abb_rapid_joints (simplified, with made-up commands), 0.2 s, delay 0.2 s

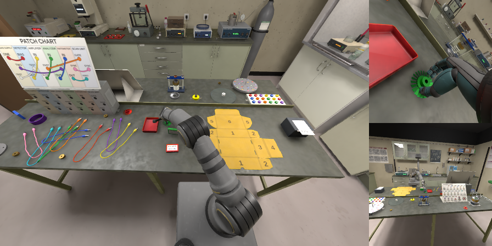R joints -35 55 -6 73 -35 19 56, 601 287 20, 5 1 -100, 99 13 5, 37, tips 13 14 104, 17 64 106, 4 64 105. Torso joints 570. Base. Head 0 50. Camera 17 160 688, 64 0 -77, 0 -100 0
MoveAbsJ [-35.0,54.8,-6.2,72.9,-35.5,18.9,56.0], v10, fine, tool0;
g_MoveTo 37.0;
Set_thumb [12.6,14.4,104.4];
Set_index [17.3,63.9,105.6];
Set_middle [3.6,64.1,105.3];
Set_torso [569.9];
Set_base [0.0,0.0,0.0];
Set_head [0.1,50.0];

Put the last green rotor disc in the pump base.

MoveAbsJ [-35.2,55.2,-6.6,72.9,-35.5,18.5,56.4], v10, fine, tool0;
g_MoveTo 32.7;
Set_thumb [12.6,17.6,104.4];
Set_index [17.3,59.9,105.6];
Set_middle [3.6,61.1,105.3];
